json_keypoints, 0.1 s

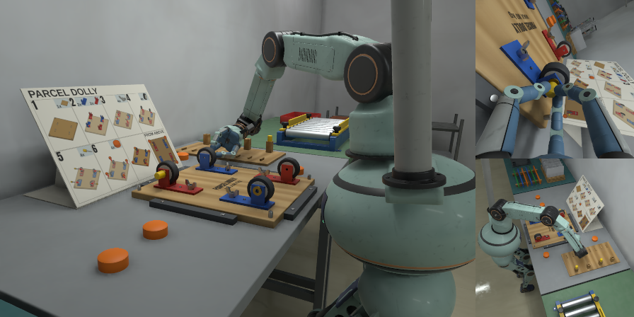R 455 -154 865, 7 97 -25, 87 6 49, 7, tips 0 -16 145, 5 4 143, -6 9 144. Base. Camera -72 805 1114, 41 -88 -24, -91 -42 2
{"arm": {"points": [447.1, -269.7, 894.9, 443.7, -154.6, 858.6, 466.8, -152.8, 871.7], "thumb": [0.0, -15.9, 145.0], "index": [5.1, 4.4, 143.3], "middle": [-6.4, 9.3, 144.5]}, "base": [0.0, 0.0, 0.000]}

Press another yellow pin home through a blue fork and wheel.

{"arm": {"points": [446.9, -260.8, 895.0, 430.0, -146.7, 851.3, 479.6, -142.9, 879.3], "thumb": [1.0, 21.9, 115.3], "index": [-19.7, -16.4, 117.5], "middle": [19.6, -25.7, 107.6]}, "base": [0.0, -0.1, 0.000]}
